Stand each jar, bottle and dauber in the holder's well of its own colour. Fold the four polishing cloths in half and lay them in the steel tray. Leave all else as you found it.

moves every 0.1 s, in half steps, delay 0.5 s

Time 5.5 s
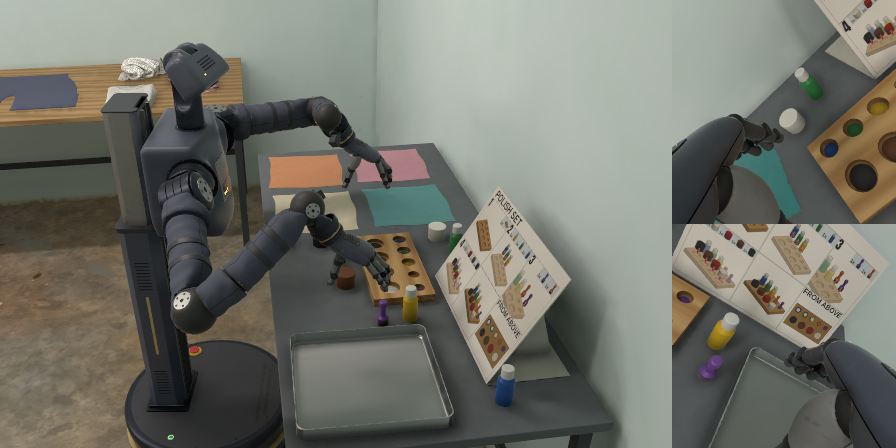C530 R507720568500600500600500499096t515488623i521606624m504606625r487607622l472604602e423712533 L517718683500600500400500501096t515512623i521394624m504394625r487393622l472396602e482694761

hold
R500494500 L500494500
R500482500e500482500 L500482500e500482500
R500466500e500464500 L500466500e500466500
R500452500e502454499 L498452501e500454500
R498448501e504456501 L498448501e502454499
R500452500e502456501 L500452500e500456500
R500454500e500454500 L500454500e500456500
R500458500e500456500 L500458500e500456500
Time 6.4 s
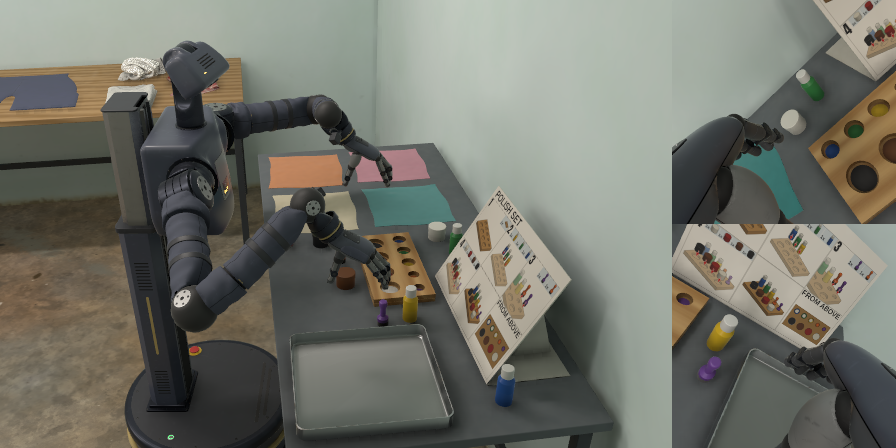C530 R507716568500600500600500499096t515488623i521606624m504606625r487607622l472604602e423708533 L517714683500600500400500501096t515512623i521394624m504394625r487393622l472396602e482690761

R498462501e498460501 L500462500e500460500
R501476502e494468500 L500476500e499468502
hold
R500498500
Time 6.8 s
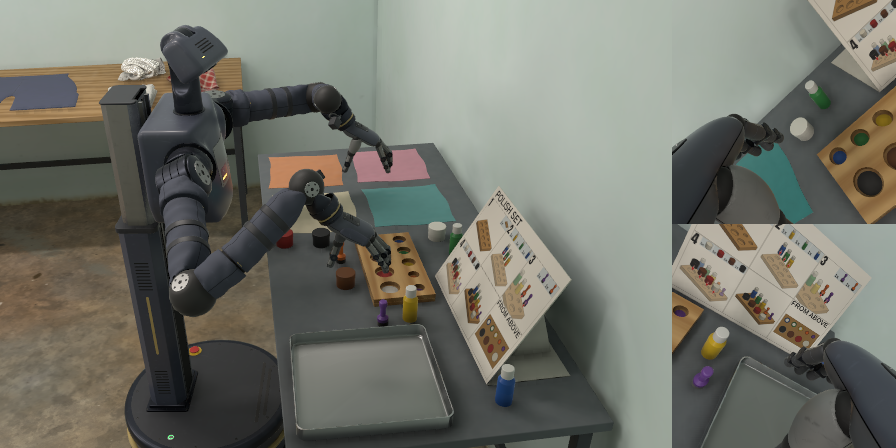C530 R507705568500600500600500499096t515488623i521606624m504606625r487607622l472604602e424699533 L517704683500600500400500501096t515512623i521394624m504394625r487393622l472396602e482680761

hold
hold
hold
B503500500
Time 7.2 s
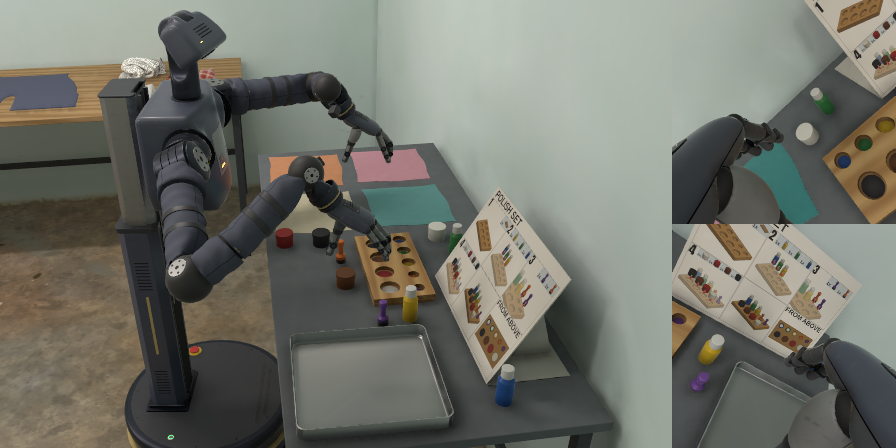C530 R507700568500600500600500499096t515488623i521606624m504606625r487607622l472604602e423692533 L517698683500600500400500501096t515512623i521394624m504394625r487393622l472396602e482673761

R500500500 B514500500
B528500500
B539500500
B539500500
L504502501 B529500500
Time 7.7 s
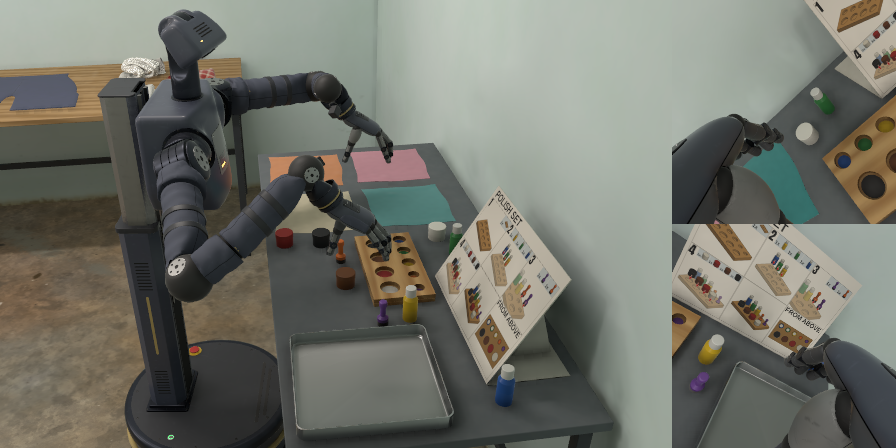C530 R507700568500600500600500499096t515488623i521606624m504606625r487607622l472604602e423692533 L517699683500600500400500501096t515512623i521394624m504394625r487393622l472396602e483674761

B513500500
hold
hold
hold
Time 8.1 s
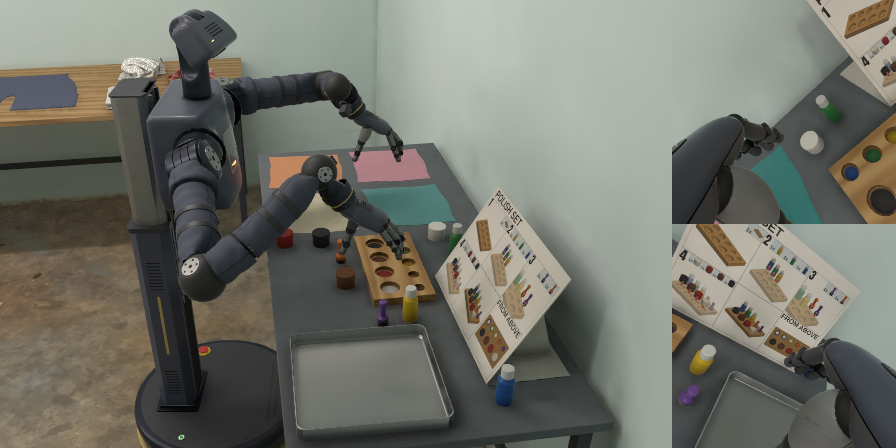C530 R519700568500600500600500499096t515488623i521606624m504606625r487607622l472604602e437692532 L530699683500600500400500501096t515512623i521394624m504394625r487393622l472396602e497674761

hold
hold
hold
hold
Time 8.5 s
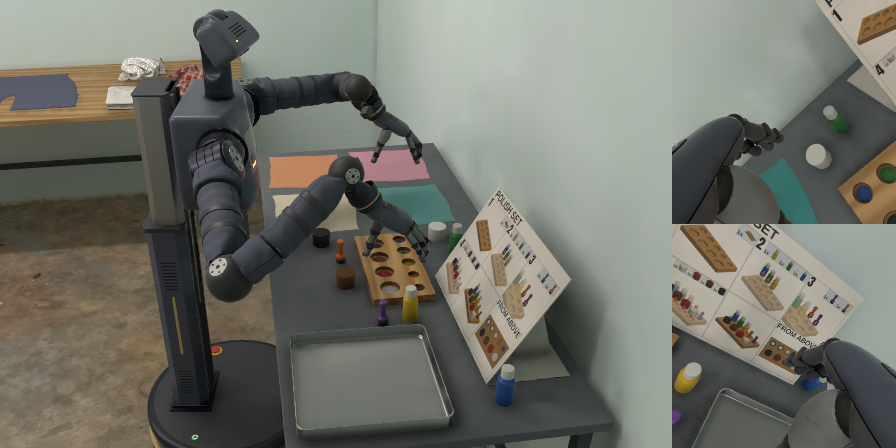C530 R524700568500600500600500499096t515488623i521606624m504606625r487607622l472604602e441692532 L535698683500600500400500501096t515512623i521394624m504394625r487393622l472396602e500673761

hold
Rr500498500
Ri501500500m501500500r500475500l501490505
Ri502500500m502500500r501445484l504460505
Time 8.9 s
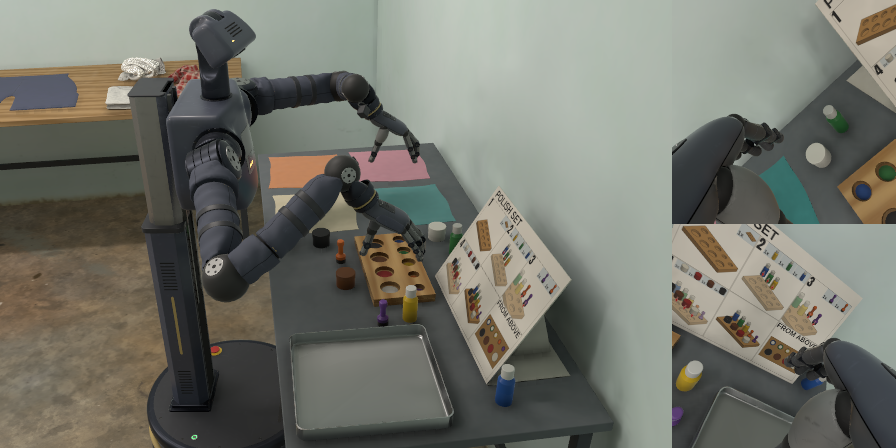C530 R525700568500600500600500499096t515488623i521606624m504606625r487607622l472604602e441692532 L535699683500600500400500501096t515512623i521394624m504394625r487393622l472396602e500674761

Ri502500500r502441458l507438483
Rr502463446l506449456
Rr501488463l503477457
Rl500498474
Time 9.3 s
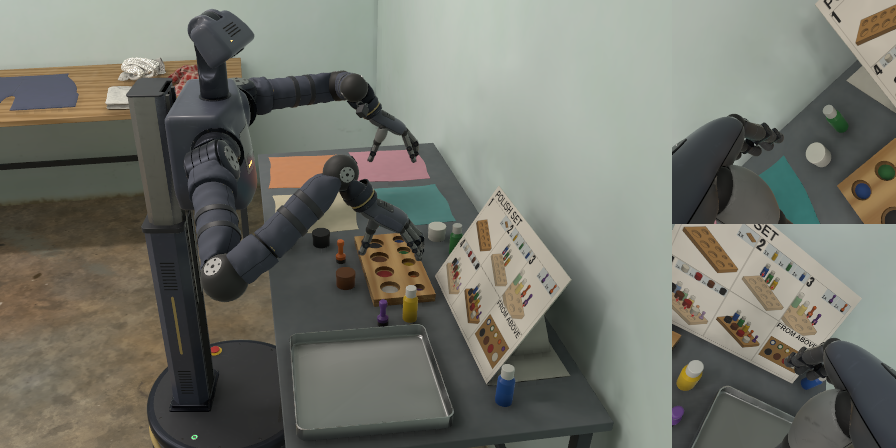C530 R525700568500600500600500499096t515488623i521606624m504606625r487605622l472604602e440692532 L535699683500600500400500501096t515512623i521394624m504394625r487393622l472396602e500674761

Rr500501497l500500494
R501500498t500505501i500492501m500495500r501501499l500501496
R509500487500502500500t500512501i500485501m500488500
R521502476500506500500t500512501i501486501m500488500
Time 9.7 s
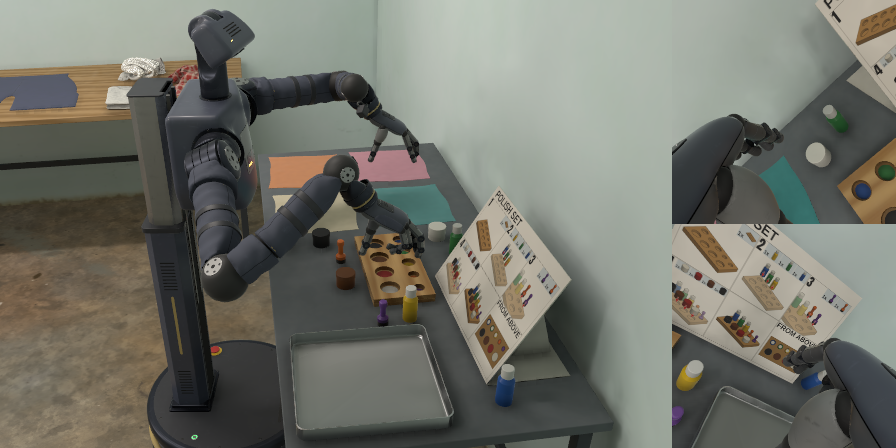C530 R524700568500600500600500499096t515488623i523606624m506606625r489540574l479538575e440692532 L535698683500600500400500501096t515512623i521394624m504394625r487393622l472396602e500673761

R533506460500508500500t500513500i501489500m500488500
R543508450500510500500t500512500i500491500m500488500
R549510442500512500500t500506500i500496500m500489500
R554514438500514500500t500506500i500496500m501495500
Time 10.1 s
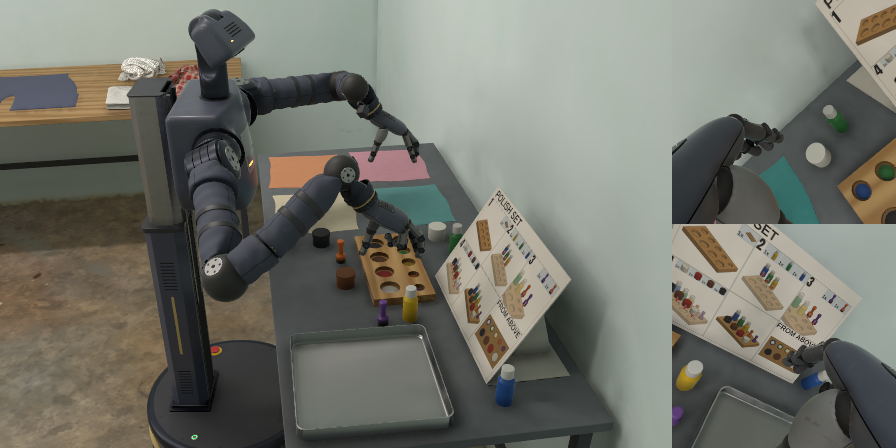C530 R525700567500600500600500499096t515491624i523600625m506603625r490540567l478539561e441692532 L535698683500600500400500501096t515512623i521394624m504394625r487393622l472396602e500673761

R556518438499514498500t500504500r500500499
R558520437498514499500t500515499i499493499m500495499r500500497l501500498
R558524439498514499500t500504500i500498500m500497500r500500499l501500500
R559526443499514498500t500497500i500501500m499500500r500500501
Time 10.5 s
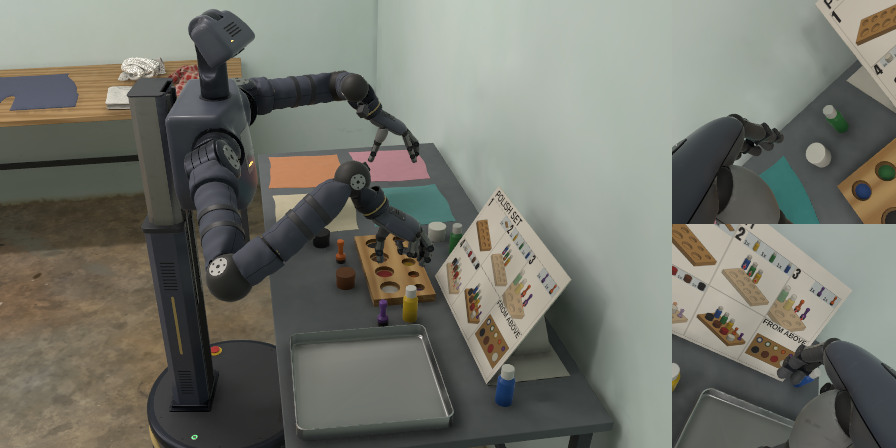C530 R532701558500600500600500492064t515507624i524585626m506587625r491541567l478539559e445693534 L535698683500600500400500501096t515512623i521394624m504394625r487393622l472396602e500673761

R562530444499514498500m500502500
R563532448498514499500t500496500i500502500
R564536452498514499500
R565540456499514498500
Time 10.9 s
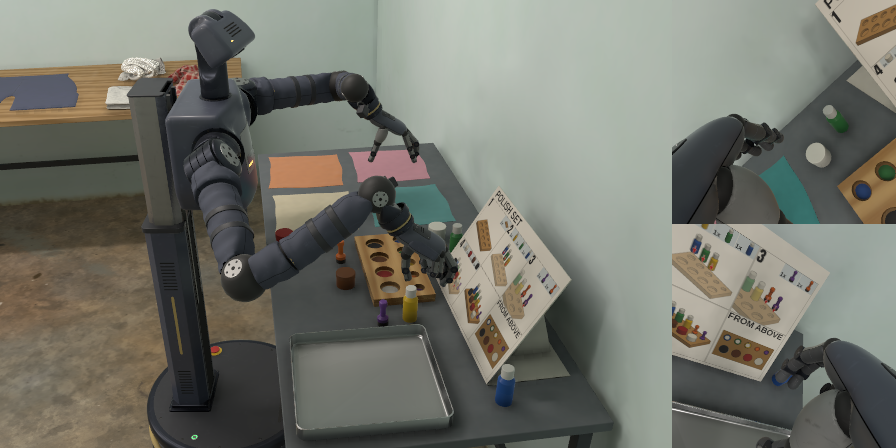C530 R545705545499600500598501482049t515517624i523579625m506581625r491541565l479539558e453695537 L535698683500600500400500501096t515512623i521394624m504394625r487393622l472396602e500673761

R564546460499514498500
R561550465498512499500
R558556468498512499500
R555558473498512499500
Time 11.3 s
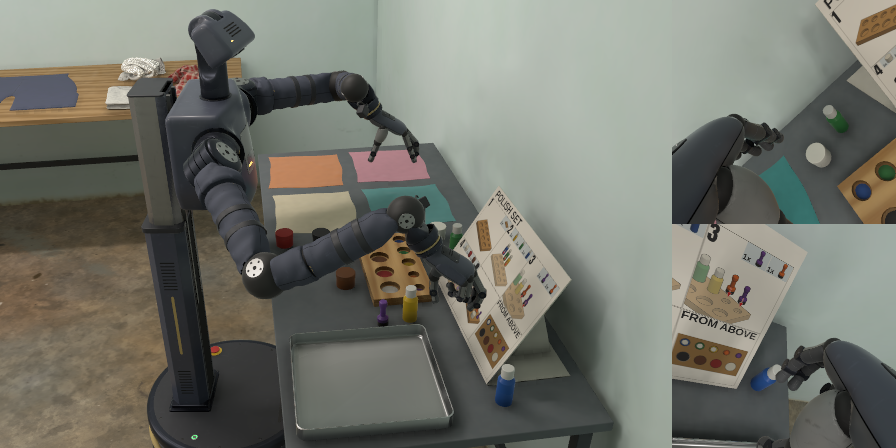C530 R558712533500600500596501472056t515512624i524582625m506582625r491541566l479539559e464697542 L535698683500600500400500501096t515512623i521394624m504394625r487393622l472396602e500673761

R548554479498510499500
R542546485499508498500
R529534490
R519522493498504499500
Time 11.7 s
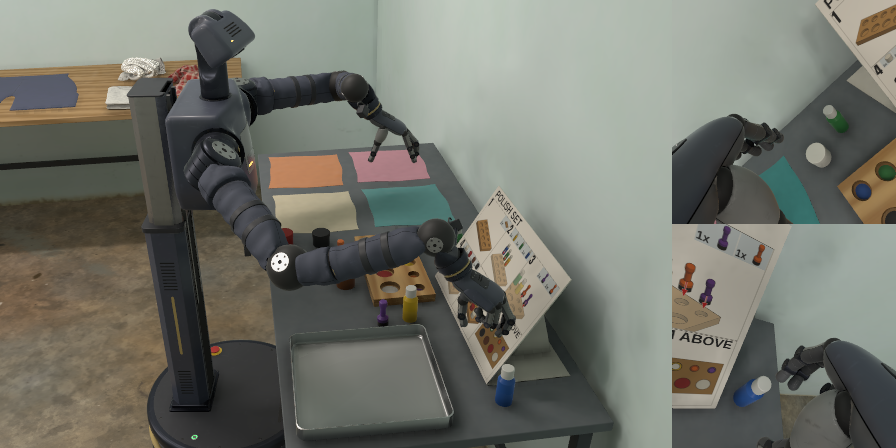C530 R571722525499600501593501464056t515512624i524582625m506582625r491541566l479539559e475696550 L535698683500600500400500501096t515512623i521394624m504394625r487393622l472396602e500673761

R509512496
hold
hold
hold
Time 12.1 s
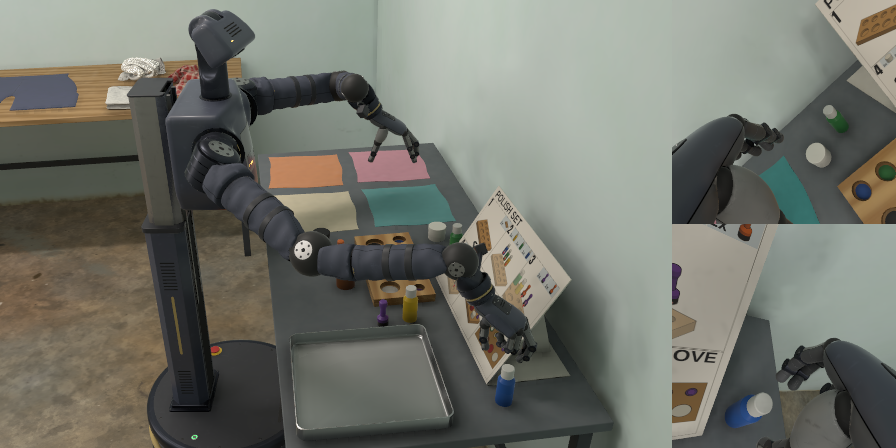C530 R581733521499600501591501458056t515512624i524582625m506582625r491541566l479539559e485692558 L535699683500600500400500501096t515512623i521394624m504394625r487393622l472396602e500673761

R498504501t500506500i500495500m500495500
R498512501
R500520500i500495500
R500524500t500503500i500498500
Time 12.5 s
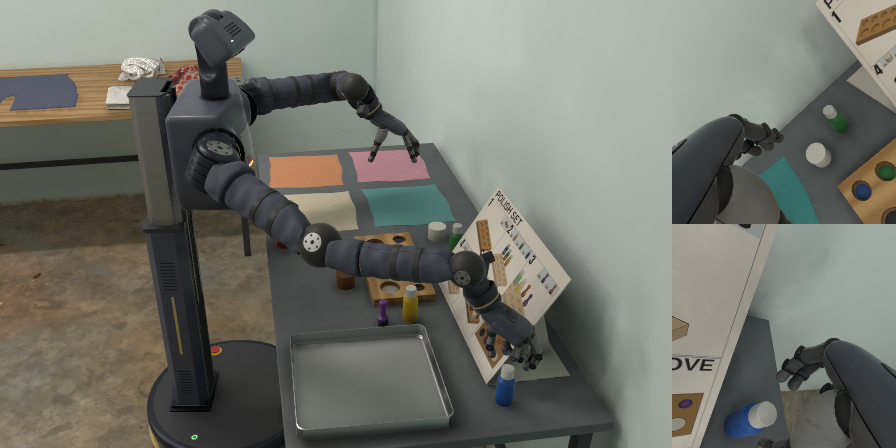C530 R583735520500600500590500456056t515512624i524582625m506582625r491541566l479539559e487691560 L535698683500600500400500501096t515512623i521394624m504394625r487393622l472396602e500673761

R500526500t501513498i500493499m500494499r499500498l500500498
R500524500t500503500i500498500m500499500r499500500l500499500
R498520501t500511498i499493499m500494499r500500498l500500499
R500512500t499494501i500502501m500501501r500500501l500500501
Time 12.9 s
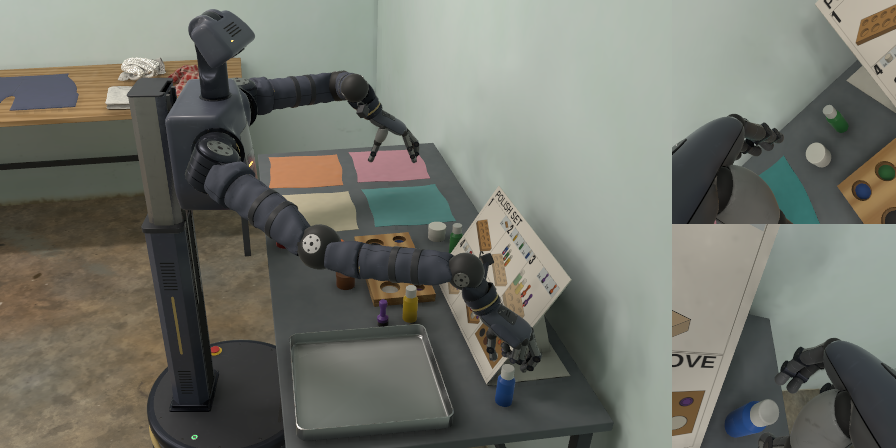C530 R583737520500600500590500456046t515517624i524577625m506578625r491541566l479539559e487692560 L535698683500600500400500501096t515512623i521394624m504394625r487393622l472396602e500673761

R500506500i500503500
hold
hold
hold
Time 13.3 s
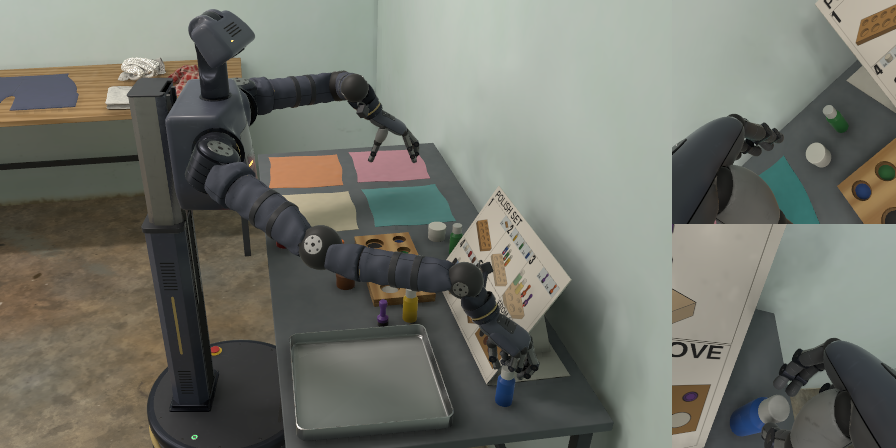C530 R582743520500600500590500456034t515524624i523573625m506574624r490540565l479539559e487693561 L535699683500600500400500501096t515512623i521394624m504394625r487393622l472396602e500673761

Rt500505500i500496500m500496500
Rt500506500m500495500
Rt500506500i500496500m500495500
Rt500505500i500496500m500495500
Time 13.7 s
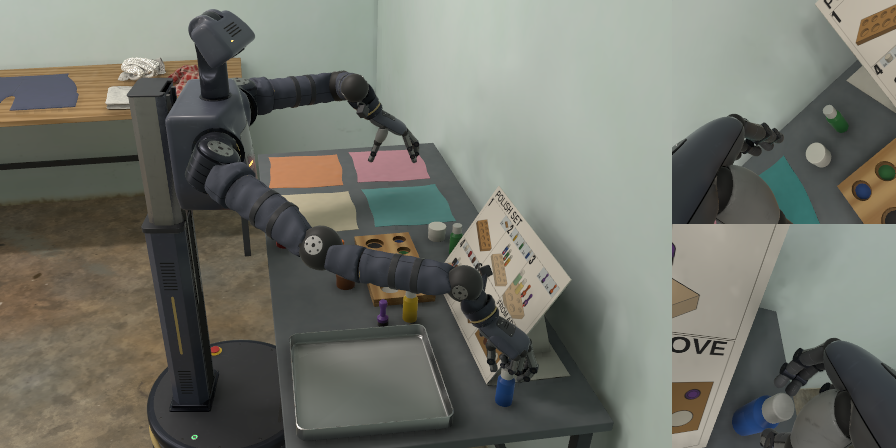C530 R582743520500600500590500456042t515519624i523576625m506575625r490540566l479539559e487694561 L535698683500600500400500501096t515512623i521394624m504394625r487393622l472396602e500673761

Rt500504500i500496500m500495500
Rt500504500i500496500m500495500
Rt500504500i500496500m500495500
Rt500505500i500496500m500495500
Rt500499500i500496500m500499500
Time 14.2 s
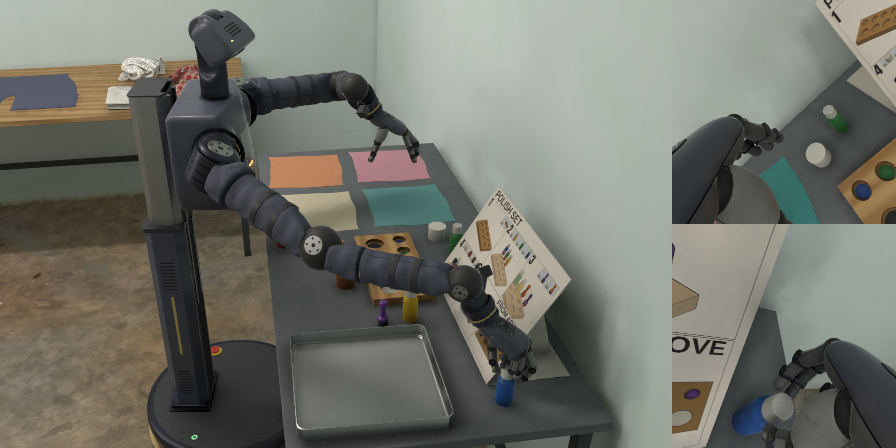C530 R582743520500600500590500456030t515525624i523571625m506569625r490540566l479539559e487694561 L535698683500600500400500501096t515512623i521394624m504394625r487393622l472396602e500673761

Ri500496500
Rt501507498i500499499m500496498
Rt501515497i500498499m500494498r500500497l500500498
Rt501516496i499497499m500493498l501500497
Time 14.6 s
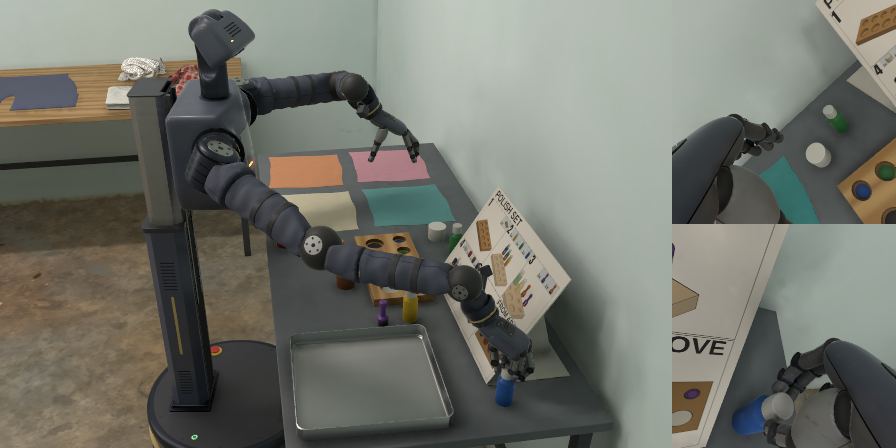C530 R582743520500600500590500456021t515529625i523566625m506564626r490540566l479539559e487694561 L535698683500600500400500501096t515512623i521394624m504394625r487393622l472396602e500673761

Rt501513497i499495499r500500497
Ri499494498m499492497r500500497l501501497
Rt501512496r500500497
Rt501513496r500500497l500500498
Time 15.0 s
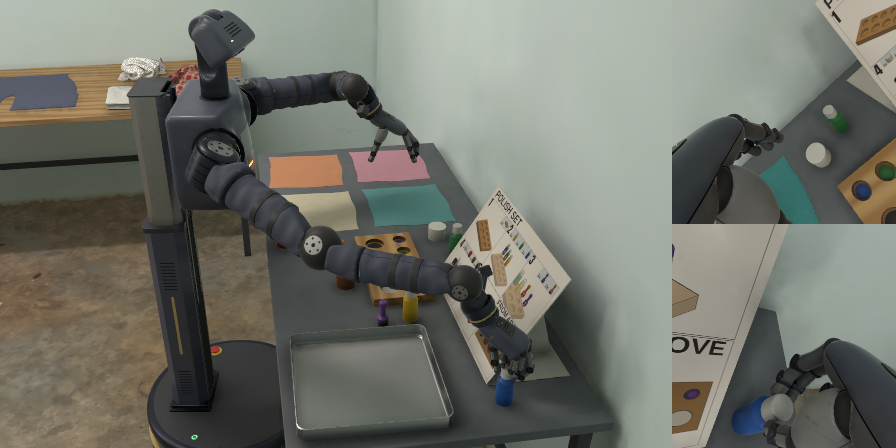C530 R582743520500600500590500456020t515530624i524565625m506563625r490540565l479539559e487694561 L535699683500600500400500501096t515512623i521394624m504394625r487393622l472396602e500673761

Rt501514496r500500497l500500498
Rl500500498
R500496500r500501497l500501498
R500482500502500499500l500501498 L500500506
R498464501 L499502511
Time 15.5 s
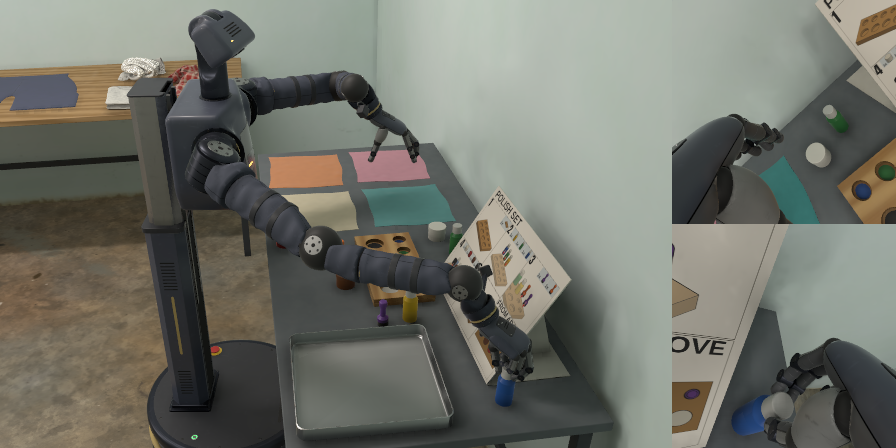C530 R582743520500600500590500456019t515530624i524565625m506563626r490540561l479540555e487694561 L535699683500600500400500501096t515512623i521394624m504394625r487393622l472396602e500673761

R495444503 L499502519
R486430510500498500500t500514496i499494499m500492497r500501499l500501499 L498502523
R469426523500496500500t500516495i499493498m500491496 L497502528500502500500
R452432539500492500500t501517495i499492498r499502499 L497502530
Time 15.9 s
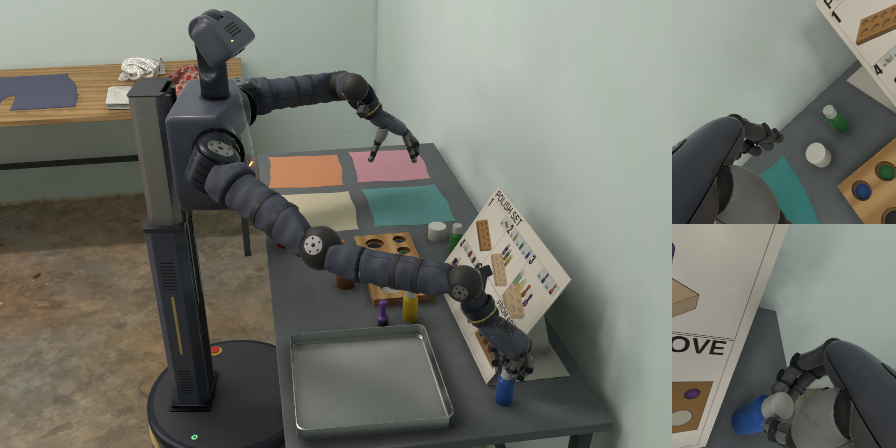C530 R582743520500600500590500456019t515531624i524565625m506563626r490541558l479541552e487693561 L535699683500600500400500501096t515512623i521394624m504394625r487393622l472396602e500674761

R439442551500490500500 L497502530500502500500
R434450557502490499500e434518455 L497502530
R436462562502488501500 L498504532
R438470570502486501500 L498504532500502500500
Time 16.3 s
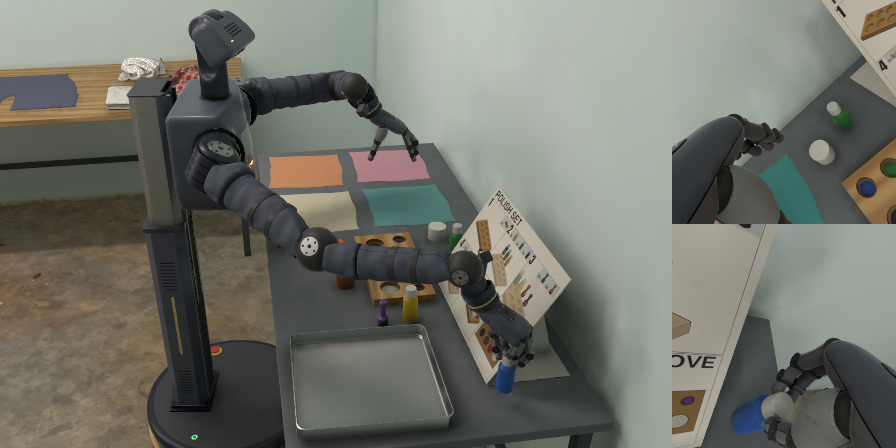C530 R581731521500600500590500457019t515531624i523565625m506563626r490542556l478542551e482694556 L535699687500600500400500501096t515512623i521394624m504394625r487393622l472396602e497674765

R444478577502486501500 L500504531
R450484584502484501500 L500502531
R455490588501484502500 L498502532
R459492589501482502500 L497502530500502500500
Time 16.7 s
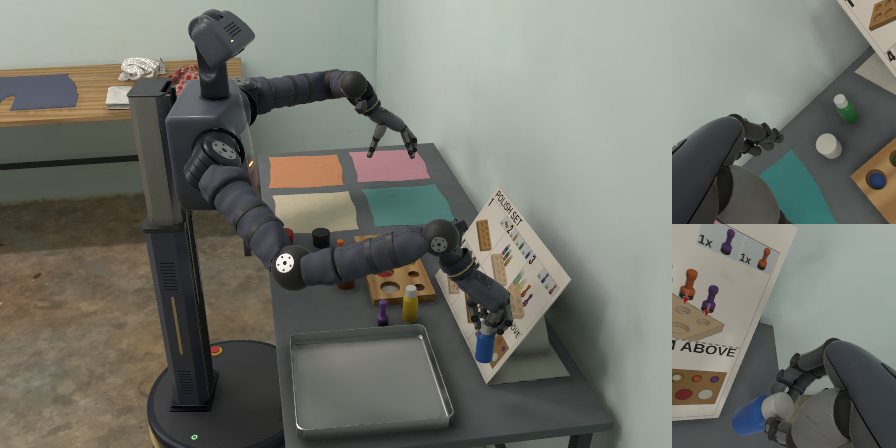C530 R568719532501600500593499463018t515531624i524564625m506562625r490543556l478542551e468699546 L534700694500600500400500503096t515512623i521394624m504394625r487393622l472396602e493675771

R462492591502482501500 L498504532
R464494592502484501500 L500504531
R469496595502484501500 L500502531500502500500
R474496596501482502500 L498502532
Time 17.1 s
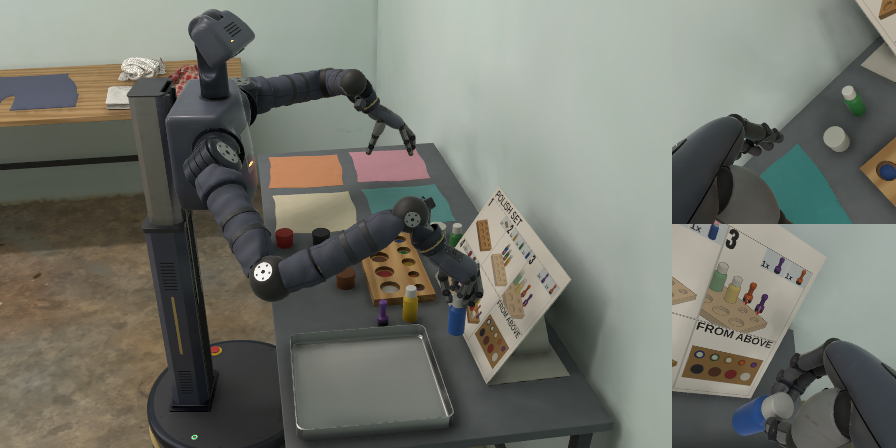C530 R556715549501600500596499474018t515531624i524564625m506562625r490543556l478542551e460701543 L534700700500600500400500504096t515512623i521394624m504394625r487393622l472396602e489676777

R477496595500484500500 L498504532
R480496596502486499500 L497504530
R484498595502486501500 L497502530500502500500
R488500596501486502500 L500502531
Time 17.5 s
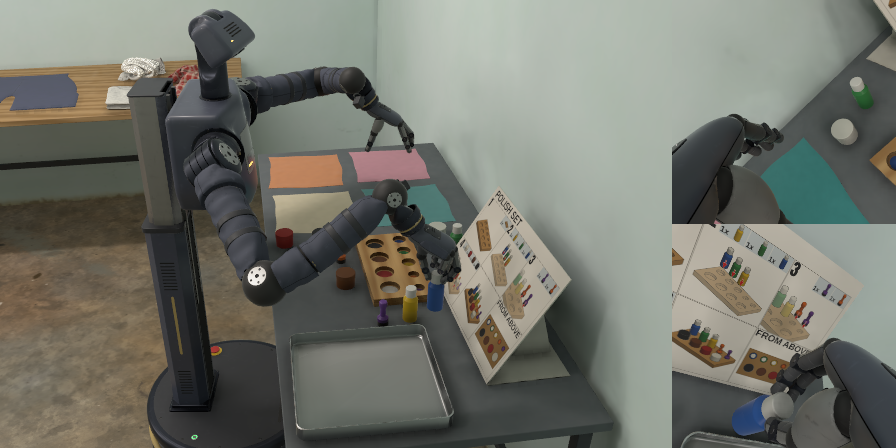C530 R548713568501600500599499485018t515531624i524564625m506562625r490543556l478542551e459704543 L534701707500600500400500505096t515512623i521394624m504394625r487393622l472396602e483676782

R491502598500488500500 L500504531
R493502599500488500500 L498504532e471492522
R493504599500488500500 L498504532500502500500
R494504597500488500500 L498502532
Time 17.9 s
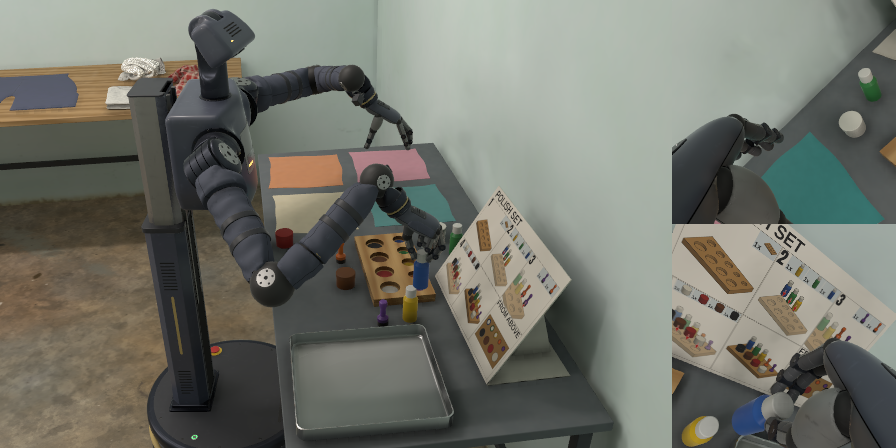C530 R543713588501600500600499497018t515531624i524564625m506562625r490543556l478542551e465707549 L533702713500600500400500505096t515512623i521394624m504394625r487393622l472396602e478677787

R494506597500490500500 L497502530
R494508597502490499500 L499502529500502500500
R496510596502490499500 L499504529
R496512596500490500500 L498504532
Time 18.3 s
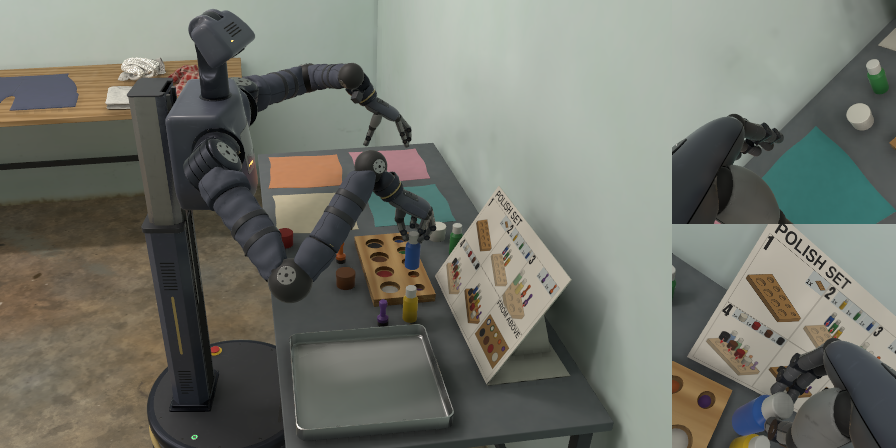C530 R541713609500600500600500506018t515531624i524564625m506562625r490543556l478542551e474710558 L533703720500600500400500506096t515512623i521394624m504394625r487393622l472396602e472676792

R496512596500492500500 L498502532
R498514596500492500500 L498502532500502500500
R498520596500492500500e527502563 L497504530
R500524593502494499500 L499502529
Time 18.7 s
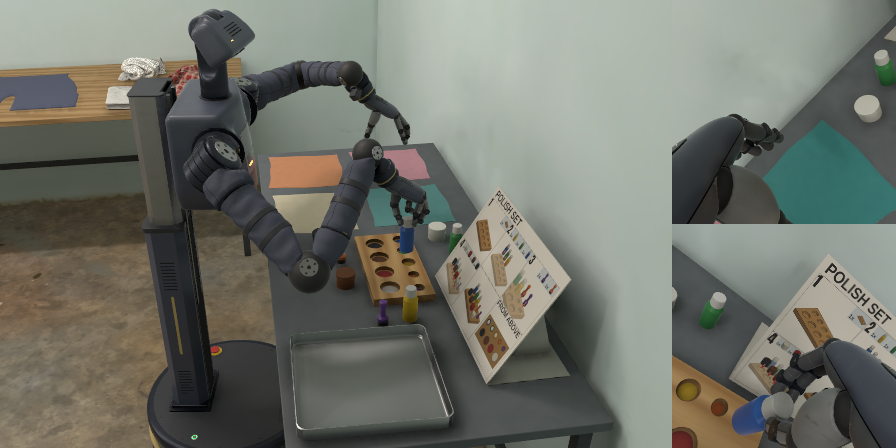C530 R540715630501600501599499514018t515531624i524564625m506562625r490543556l478542551e483713571 L533703726500600500400500508096t515512623i521394624m504394625r487393622l472396602e466675795

R502536586502494499500 L500502531
R502548580 L497502530500502500500
R503554565500496500500e508502529 L496502526
R503550551e508494514 L499502521
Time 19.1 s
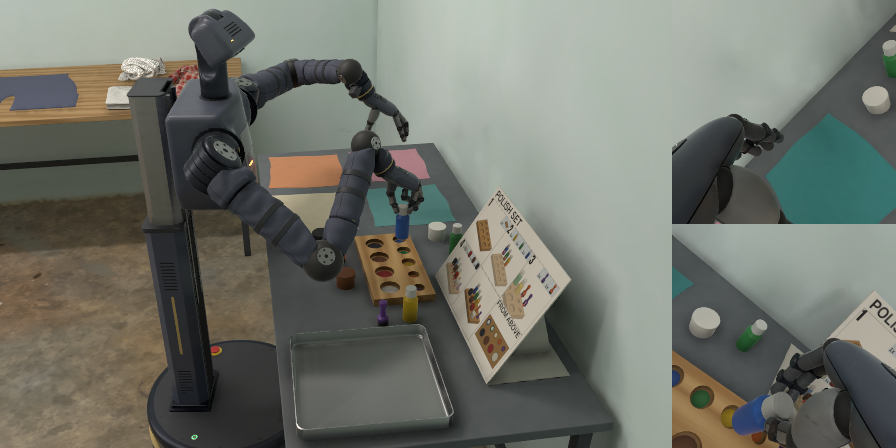C530 R539718651500600500598500520018t515531624i524564625m506562625r490543556l478542551e490714585 L532704733500600500400500509096t515512623i521394624m504394625r487393622l472396602e459675798

R504538532e503500512 L500502515
R503524520 L499502511
R503512510
hold
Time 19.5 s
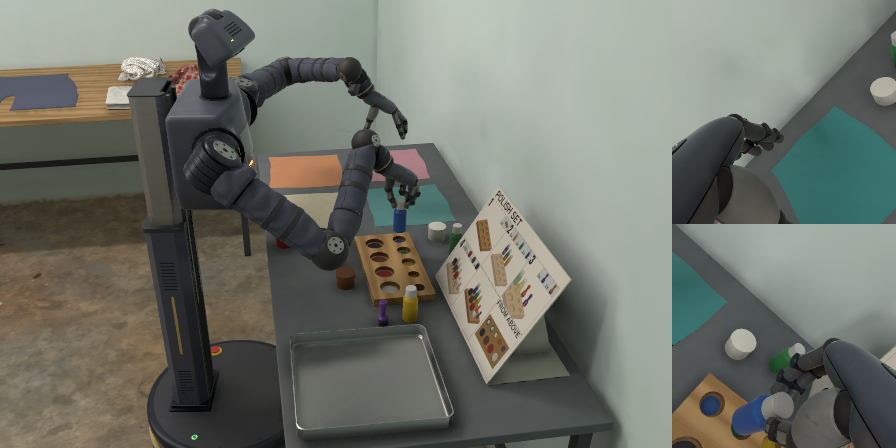C530 R539727669500600500597500524018t515531624i524564625m506562625r490543556l478542551e492716596 L532704739500600500400500510096t515512623i521394624m504394625r487393622l472396602e454674801

hold
hold
hold
hold
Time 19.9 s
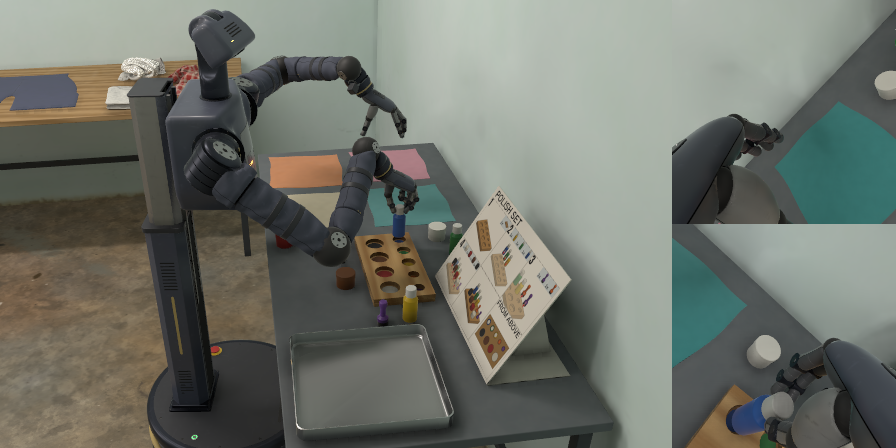C530 R540734676500600500597500524018t515531624i524564625m506562625r490543556l478542551e492716598 L532705743500600500400500510096t515512623i521394624m504394625r487393622l472396602e452674801

R500502500
R500504500
R500506500
R500508500
R500510500
R500510500
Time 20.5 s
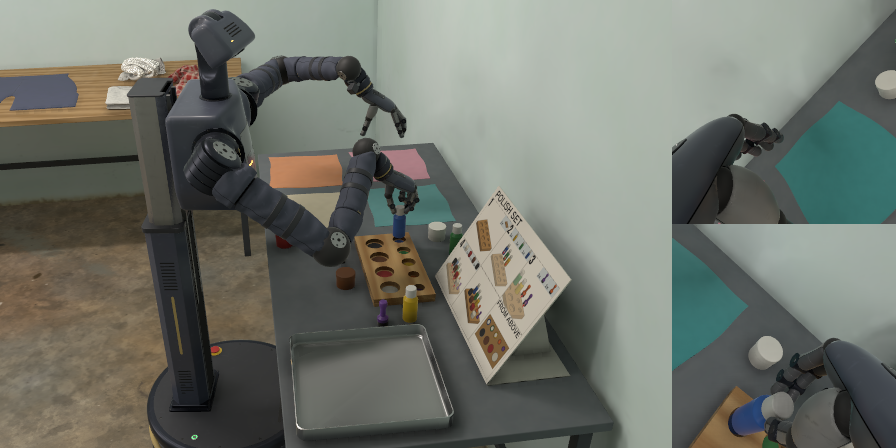C530 R540734676500600501597500524018t515531624i524564625m506562625r490543556l478542551e492717598 L532705743500600500400500510096t515512623i521394624m504394625r487393622l472396602e452674801

R499512498
R499512498
R500510500
R500510500
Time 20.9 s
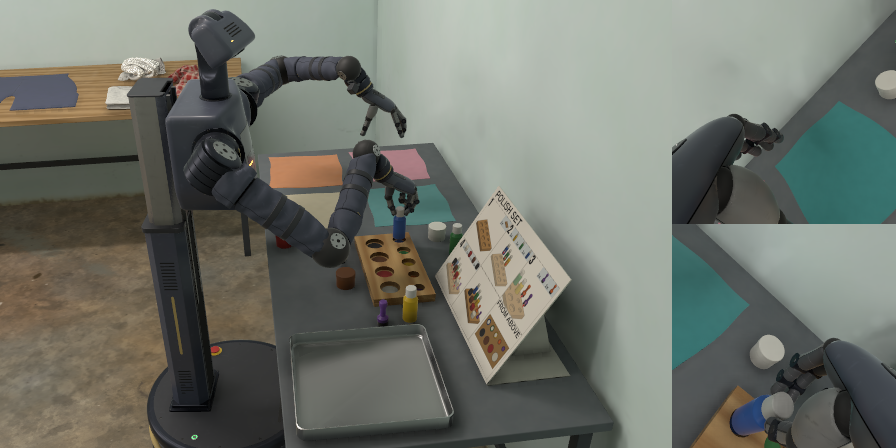C530 R540736676500600501597500524018t515531624i524564625m506562625r490543556l478542551e491717598 L532705743500600500400500510096t515512623i521394624m504394625r487393622l472396602e452674801

R500510500
R500510500
R500508500
R500506500
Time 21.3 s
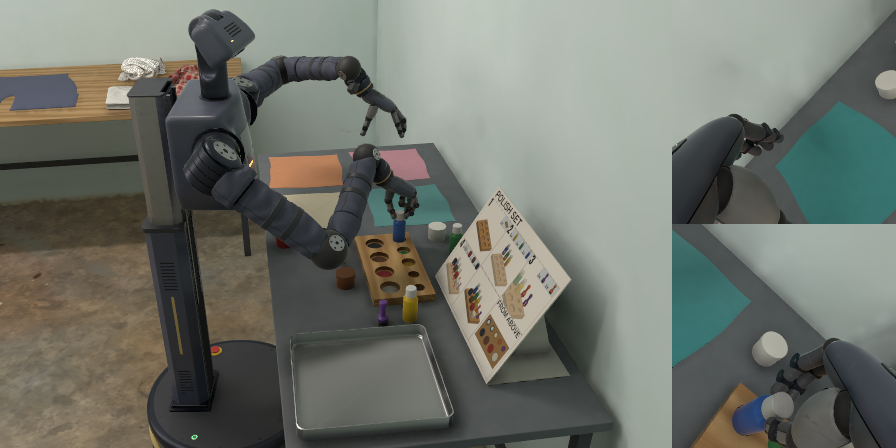C530 R540739676500600501597500524018t515531624i524564625m506562625r490543556l478542551e490718598 L532705742500600500400500510096t515512623i521394624m504394625r487393622l472396602e452674801

hold
R500500500
hold
hold
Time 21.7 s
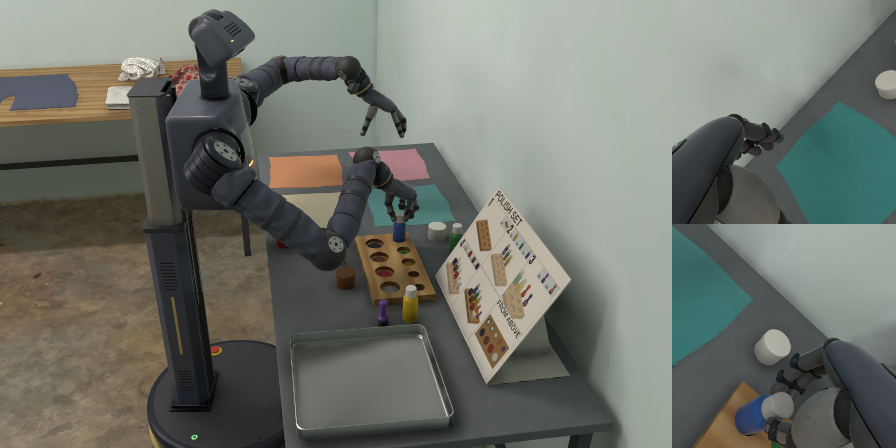C530 R540740676500600501597500524018t515531624i524564625m506562625r490543556l478542551e490719598 L532705743500600500400500510096t515512623i521394624m504394625r487393622l472396602e452674801

hold
hold
hold
Rt500511497i499495499m500494498
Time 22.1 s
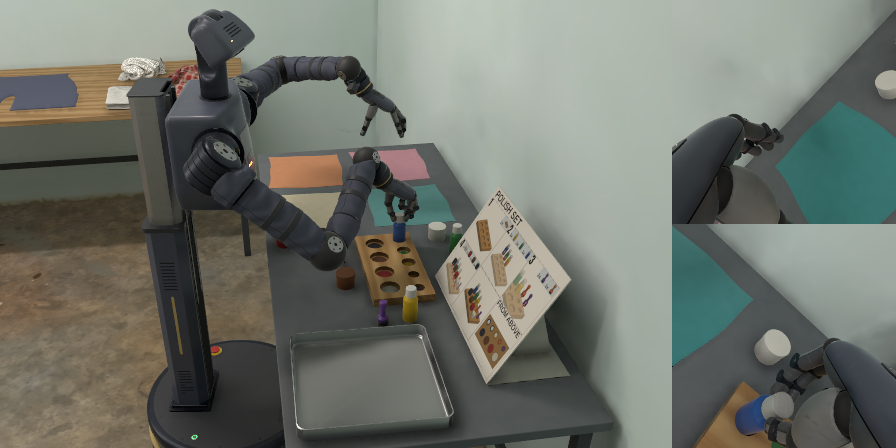C530 R540740676500600501597500524018t515531624i524564625m506562625r490543556l478542551e490719598 L532705743500600500400500510096t515512623i521394624m504394625r487393622l472396602e452674801

Rt500503500i500499500m500499500
Rt500499500i500501500m500501500
Rt500498500i500502500m500502500
Rt500497500i500504500m500503500
Rt500494500i500506500m500506500r500499501l500500501
Rt500489500i500511500m500512500r500498504l500498504
Ri500507500l500499503
Rm500506500r500499506l501499504
hold
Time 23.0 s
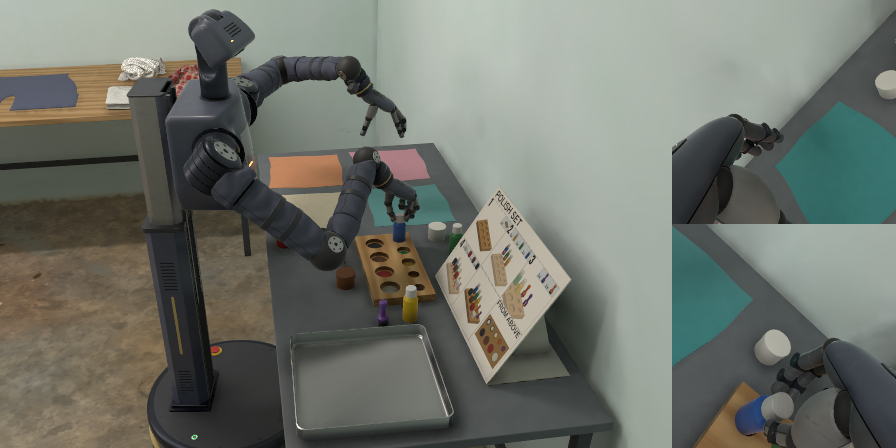C530 R540741676500600501597500524024t515528625i524567625m506565626r490543556l478542551e490719598 L532705743500600500400500510096t515512623i521394624m504394625r487393622l472396602e452674801

Rr500499504l501498504
Rr500499503
Rr500500502l501499503
Rt500501500r500500502
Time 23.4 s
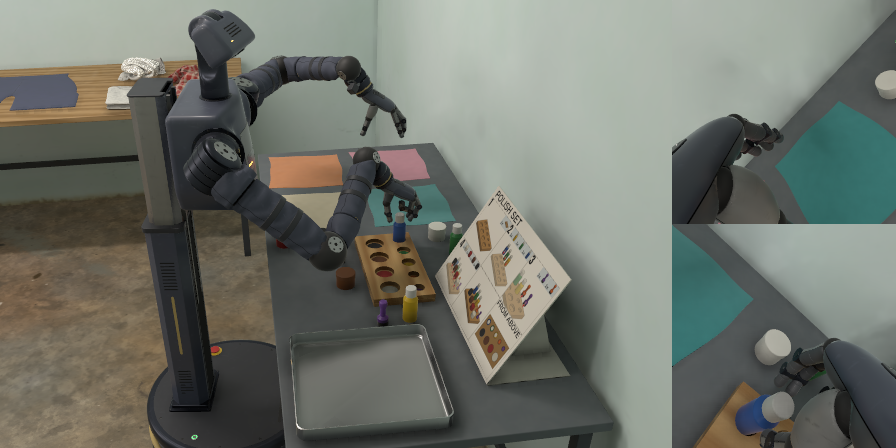C530 R540741676500600501597500524044t515517625i524576625m506576626r490541560l478541554e490719598 L532705743500600500400500510096t515512623i521394624m504394625r487393622l472396602e452674801

hold
hold
R501486498t500497500i500503500m500503500
R502472499498498501500
R506456498
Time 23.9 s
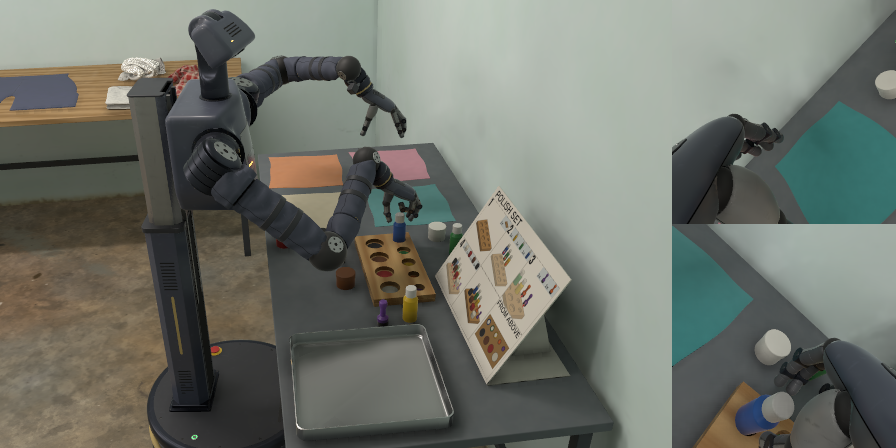C530 R540741676500600501597500524045t515517625i524576625m506576626r490540566l479539559e490719598 L532705743500600500400500510096t515512623i521394624m504394625r487393622l472396602e452674801

R515448496500502500500
R538454488500504500500
R559468482500506500500
R571482479500506500500
R575490478499508498500
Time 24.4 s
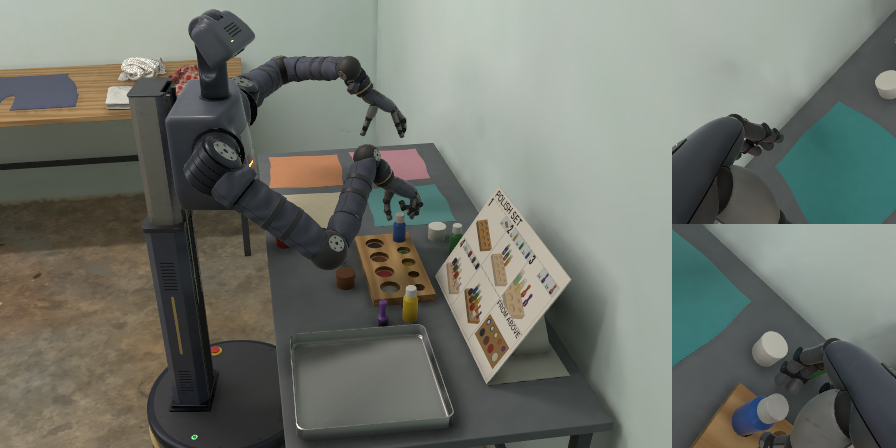C530 R541737676500600500597500525049t515515625i524578625m506579626r490540566l479539559e492717599 L532705742500600500400500510096t515512623i521394624m504394625r487393622l472396602e452674801

R575496478499506498500
R575502478500506500500
R574510476500506500500
R572516477499506498500
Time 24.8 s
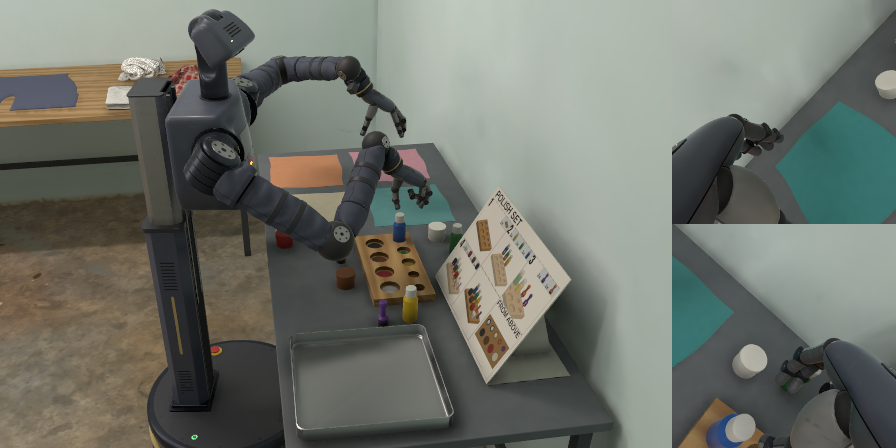C530 R550728673500600500598500522050t514515625i524579625m506579626r490540566l479539559e496711600 L532705743500600500400500510096t515512623i521394624m504394625r487393622l472396602e452674801

R561522482499506498500e509484510
R544526488e506488509
R529526492501504498500
R515522496
